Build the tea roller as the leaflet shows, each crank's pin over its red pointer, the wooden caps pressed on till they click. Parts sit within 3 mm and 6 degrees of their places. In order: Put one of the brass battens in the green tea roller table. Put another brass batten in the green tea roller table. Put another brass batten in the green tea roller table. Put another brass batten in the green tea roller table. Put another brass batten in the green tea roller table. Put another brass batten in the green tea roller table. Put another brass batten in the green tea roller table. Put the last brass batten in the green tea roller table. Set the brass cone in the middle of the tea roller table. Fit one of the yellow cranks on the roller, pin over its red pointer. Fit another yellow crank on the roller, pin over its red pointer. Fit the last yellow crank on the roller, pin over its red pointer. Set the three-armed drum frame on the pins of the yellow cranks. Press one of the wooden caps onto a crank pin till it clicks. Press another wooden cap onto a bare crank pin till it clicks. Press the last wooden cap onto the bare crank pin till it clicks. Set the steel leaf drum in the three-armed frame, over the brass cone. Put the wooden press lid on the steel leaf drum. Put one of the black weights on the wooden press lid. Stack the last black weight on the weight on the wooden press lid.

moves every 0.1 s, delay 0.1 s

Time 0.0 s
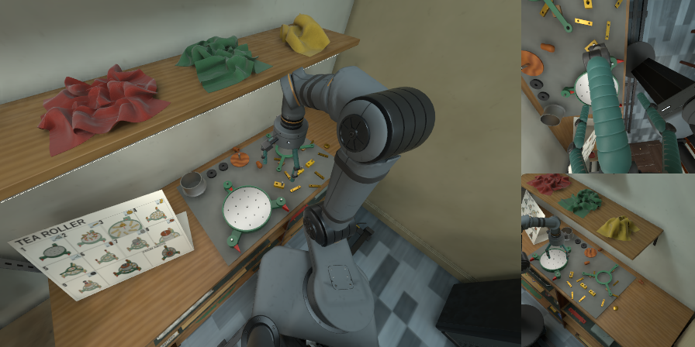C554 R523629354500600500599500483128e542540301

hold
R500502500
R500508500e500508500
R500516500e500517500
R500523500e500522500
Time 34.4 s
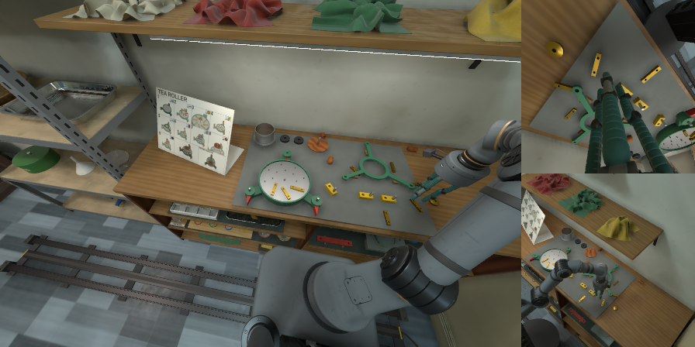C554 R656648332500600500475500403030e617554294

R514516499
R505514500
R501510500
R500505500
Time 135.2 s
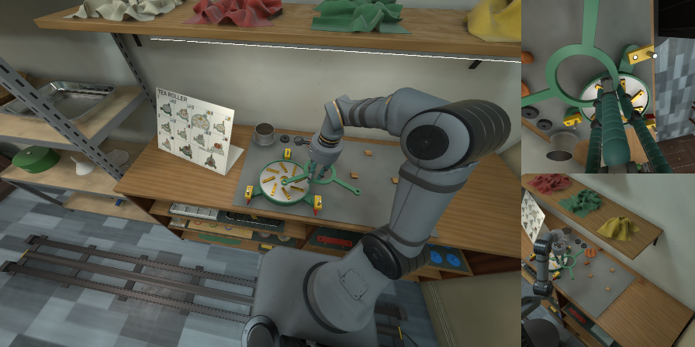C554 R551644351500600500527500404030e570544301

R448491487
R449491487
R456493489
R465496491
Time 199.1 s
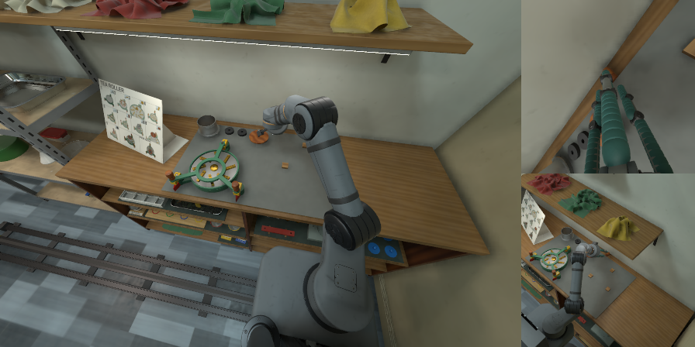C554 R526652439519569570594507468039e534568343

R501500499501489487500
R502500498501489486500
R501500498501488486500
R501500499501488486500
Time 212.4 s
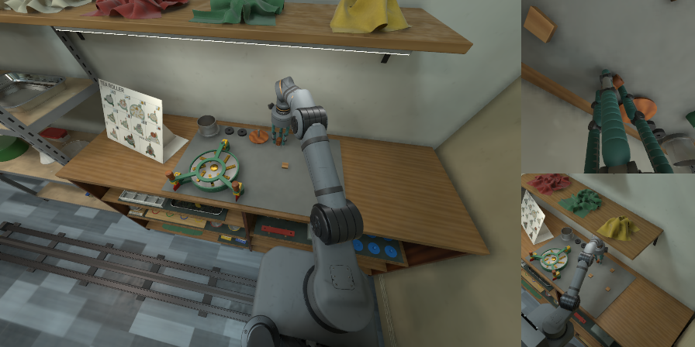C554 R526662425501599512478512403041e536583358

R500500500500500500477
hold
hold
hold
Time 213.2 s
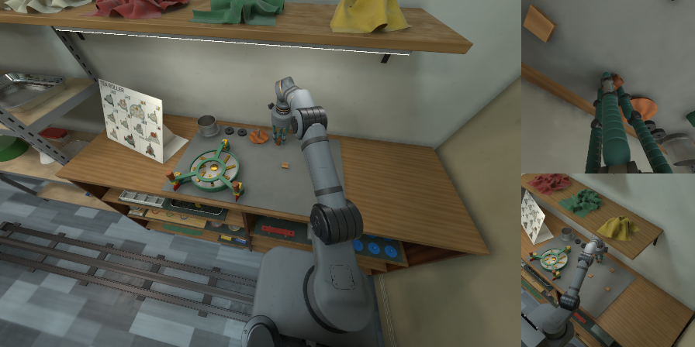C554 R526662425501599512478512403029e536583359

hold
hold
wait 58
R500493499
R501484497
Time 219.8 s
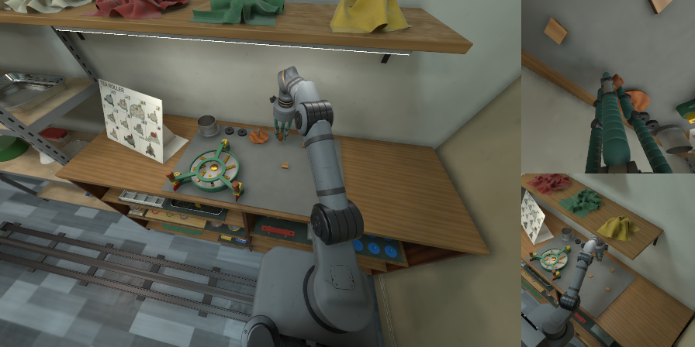C554 R528650422501599513478513403029e537576355

R512469487
R510475489
R507482491
R505487494
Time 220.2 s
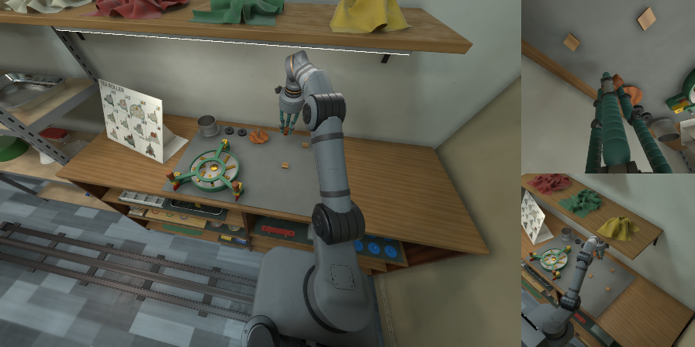C554 R533637417501599513478513403029e541568350

R502493497
R500498499
hold
hold
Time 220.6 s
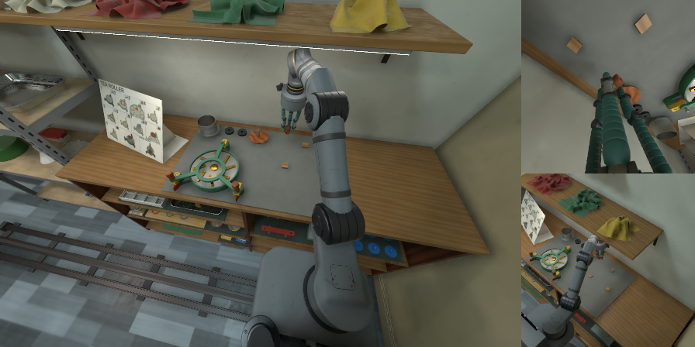C554 R534634416501599512478512403029e541566349

hold
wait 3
B500502500
B500503500
B500505500
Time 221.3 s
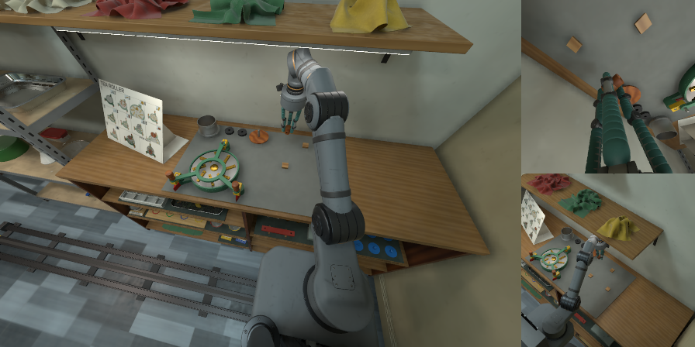C554 R534635416501599512478512403029e541566349

B500506500
B500507500
B500508500
B501509500
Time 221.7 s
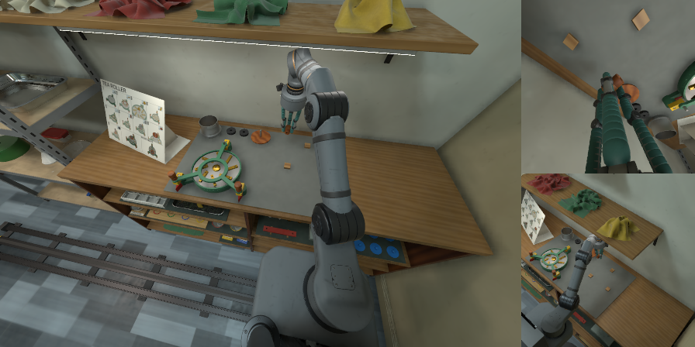C554 R534635416501599512478512403029e542566349

B501510499
B500511499
B499510500
B500510500
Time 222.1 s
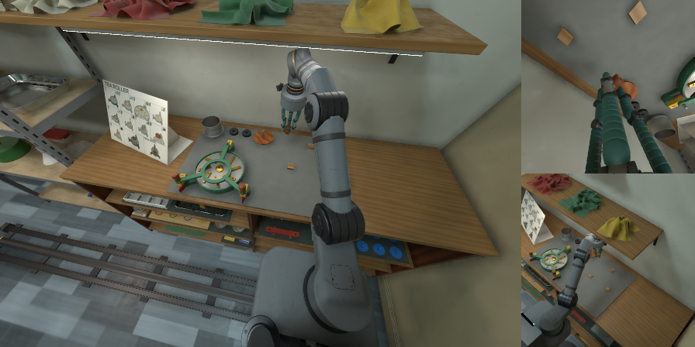C554 R534635416501599512478512403029e542566349

B501509500
B500509500
B500508500
B500506500
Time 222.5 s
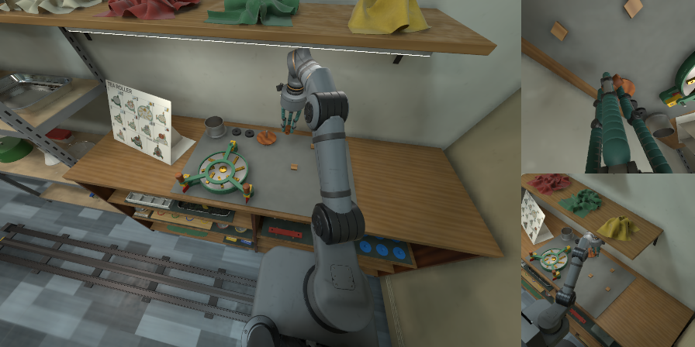C554 R534635416501599512478512403029e542566348

B500505500
R501500500
B500502500
hold
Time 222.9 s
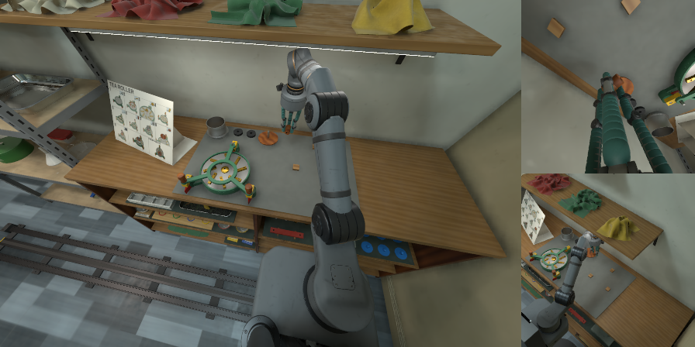C554 R534635416501599512478512403029e542566349

B500502500
B500503500
B500505500
B500506500
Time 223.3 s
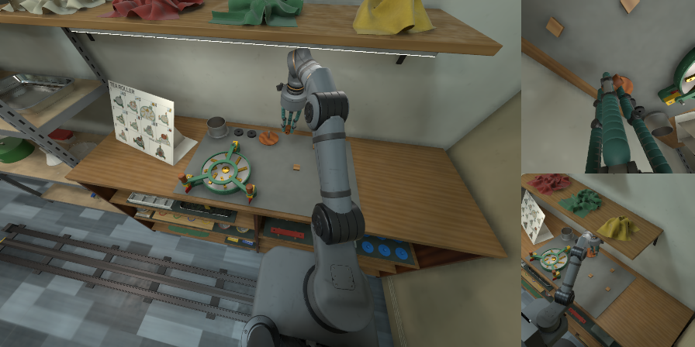C554 R534635416501599512478512403029e542566349

B500507499
B500508499
B500510500
B500510500
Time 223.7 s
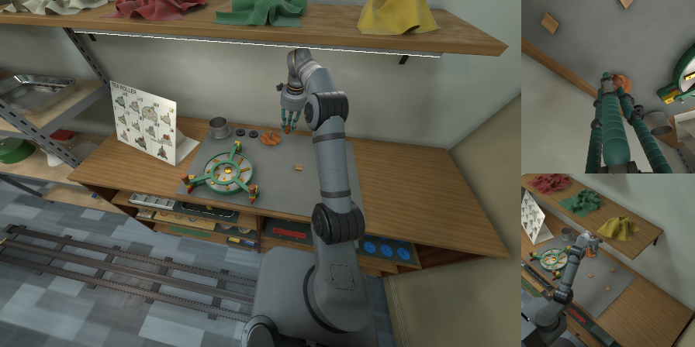C554 R534635416501599512478512403029e542566349

B500510500
B500510500
B500510500
B500509500
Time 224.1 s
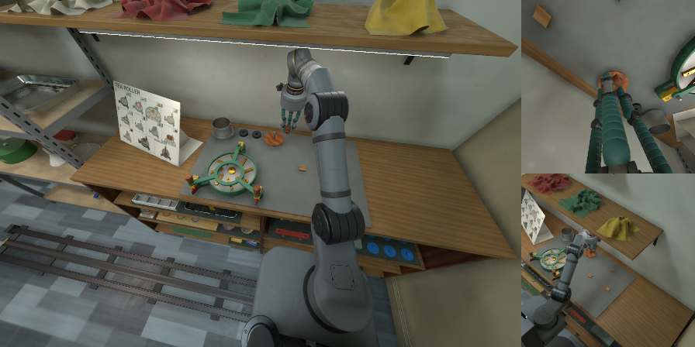C554 R534635416501599512478512403029e542566349

B500508500
B500508500
B500507499
B500505499
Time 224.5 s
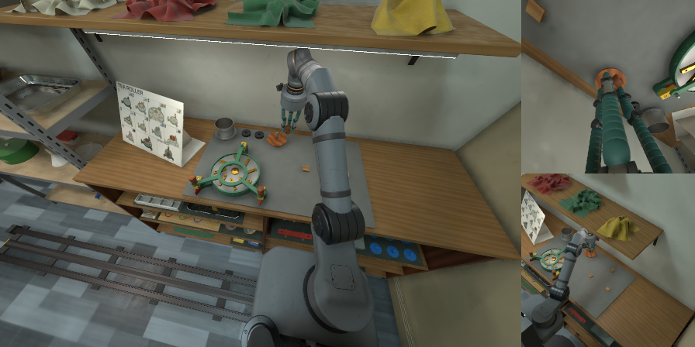C554 R534634416501599512478512403029e542566349

B500503500
hold
hold
B500502500
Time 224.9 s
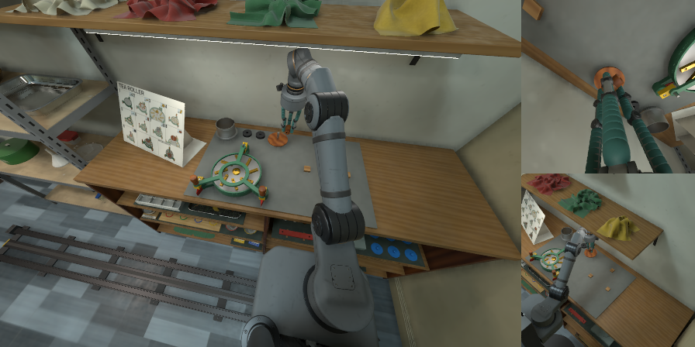C554 R534634416501599512478512403029e541566349

B500504500
B500505500
B500506500
B500508500
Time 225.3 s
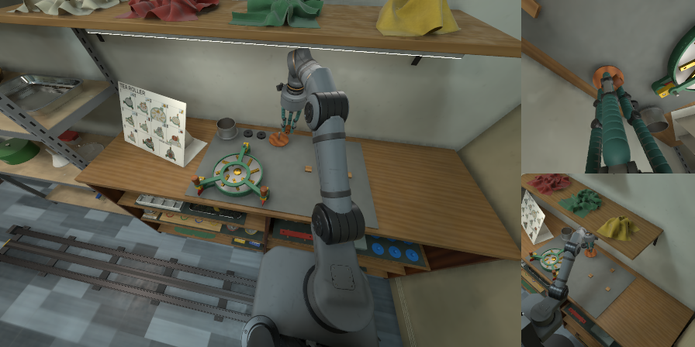C554 R534635416501599512478512403029e542566349

B500509500
B500509500
B500510500
B500510499
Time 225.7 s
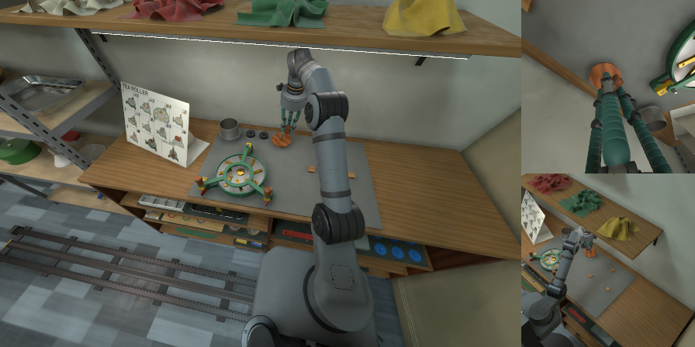C554 R534635416501599512478512403029e542566349

B500510499
B500510500
B500509500
B500508500
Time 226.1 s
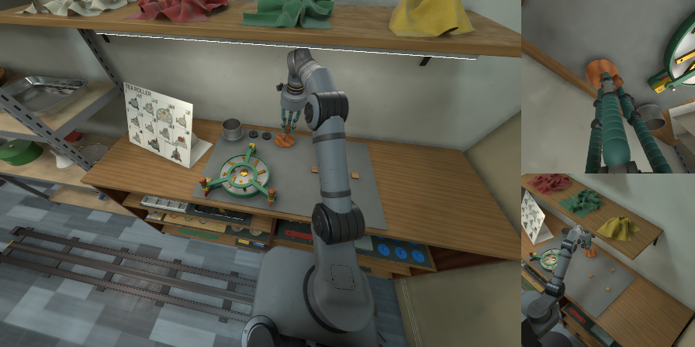C554 R534635416501599512478512403029e542566349

B500507500
B500506500
B500505500
B500504500
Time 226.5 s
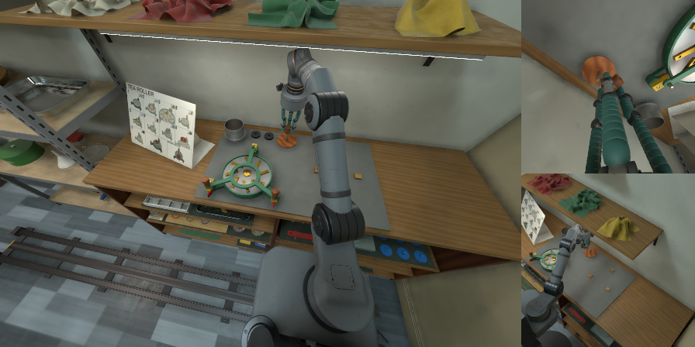C554 R534635416501599512478512403029e542566349

hold
hold
B500501500
B500503500
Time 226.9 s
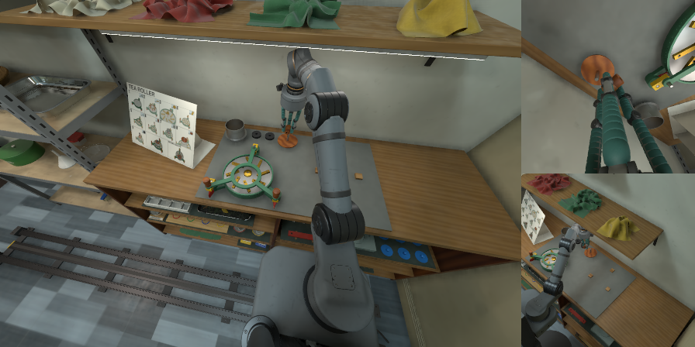C554 R534635416501599512478512403029e541566349

B500505500
B500507500
B500508500
B500509499
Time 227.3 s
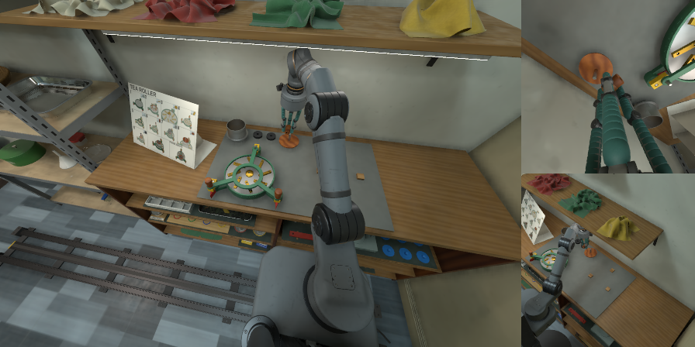C554 R534634416501599512478512403029e542566349

B500510499
B500510500
B500510500
B500510500
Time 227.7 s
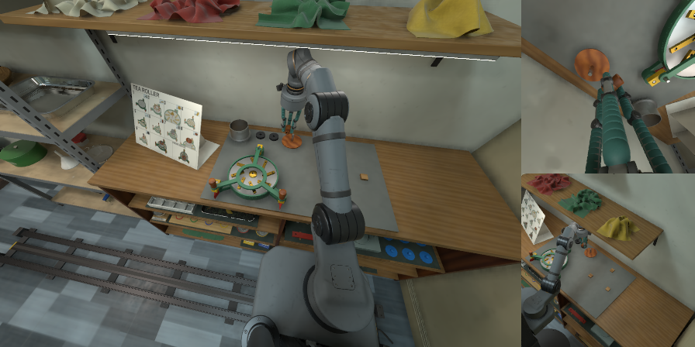C554 R534635416501599512478512403029e542566349

B500510500
B500509500
B500508500
B500507500
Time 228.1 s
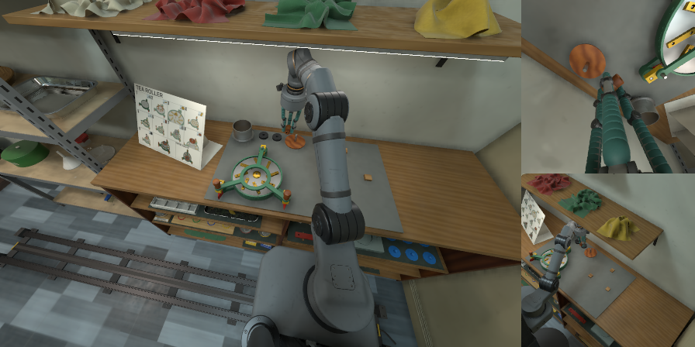C554 R534635416501599512478512403029e542566349

B500506500
B500504500
B500503500
hold
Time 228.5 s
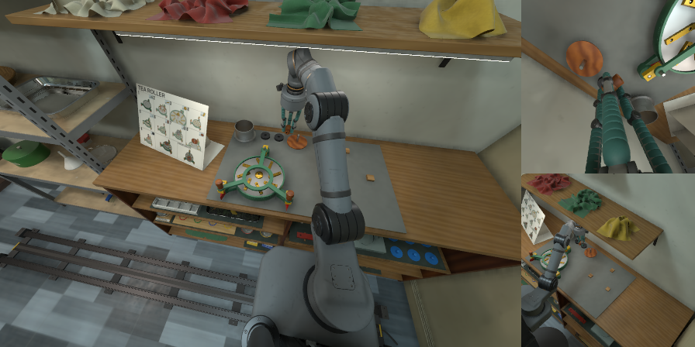C554 R534635416502599512478512403029e542566349

hold
B500502500
B500504499
B500505499
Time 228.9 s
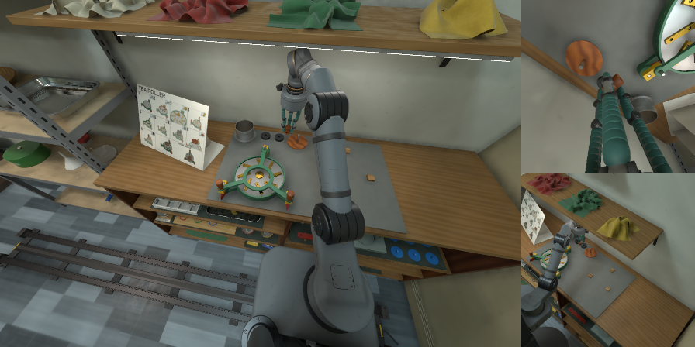C554 R534634416501599512478512403029e541566349

B500507500
B500508500
B500509500
B500509500
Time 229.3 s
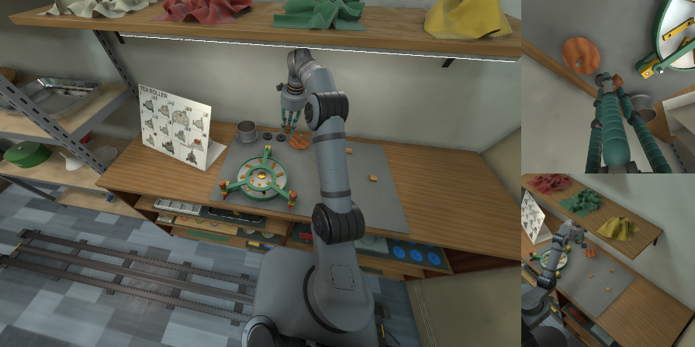C554 R534634416501599512478512403029e542566349

B500510500
B500510500
B500510500
B500510500
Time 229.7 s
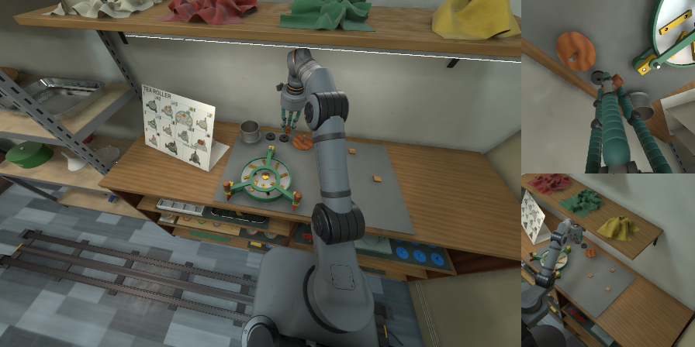C554 R534634416501599512478512403029e542566349

B500509500
B500508499
B500507499
B500506500
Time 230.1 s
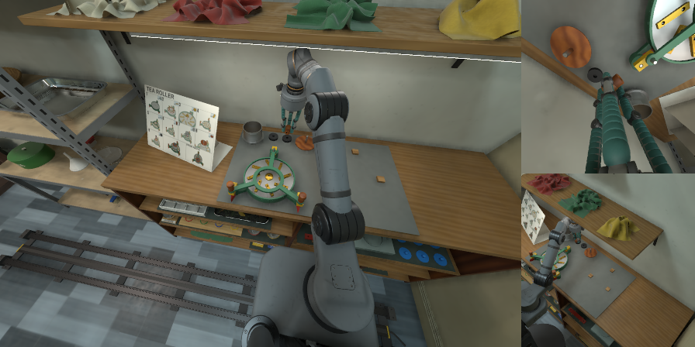C554 R534634416502599512478512403029e542566349

B500504500
B500503500
hold
hold
